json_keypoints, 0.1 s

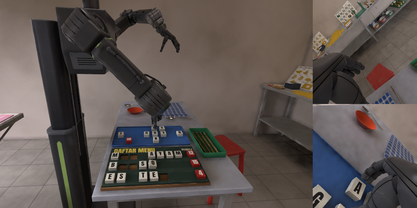R 339 77 51, 0 0 -100, -3 100 0, 51, tips 13 7 105, 20 71 105, 6 71 105, -9 34 55, -18 33 50. L 429 203 470, 0 0 -100, -100 0 0, 81, tips 13 10 103, 18 -89 104, 3 -90 105, -11 -90 102, -24 -88 86. Base. Camera 241 -796 482, 11 94 -32, 99 -11 3
{"right": {"points": [339.2, 76.9, 170.9, 339.9, 41.0, 51.0, 337.5, 112.4, 50.9], "thumb": [12.8, 6.9, 104.8], "index": [19.5, 70.9, 105.1], "middle": [5.6, 71.1, 105.0], "ring": [-8.6, 34.3, 55.4], "little": [-18.2, 33.4, 49.5]}, "left": {"points": [429.4, 203.1, 590.0, 378.9, 203.1, 470.1, 479.5, 203.2, 469.9], "thumb": [12.6, 10.4, 103.3], "index": [17.7, -89.1, 104.2], "middle": [3.3, -89.6, 105.2], "ring": [-10.5, -90.1, 102.1], "little": [-23.7, -87.9, 85.7]}, "base": [0.0, 0.0, 0.000]}

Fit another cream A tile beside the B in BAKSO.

{"right": {"points": [338.7, 100.4, 166.7, 340.0, 65.1, 46.6, 337.2, 136.8, 46.9], "thumb": [13.0, 6.1, 104.8], "middle": [5.6, 70.7, 105.5], "little": [-17.6, 33.4, 48.8]}, "left": {"points": [429.3, 203.2, 590.0, 378.8, 203.2, 470.0, 479.4, 203.3, 469.9]}, "base": [0.0, 0.1, 0.000]}
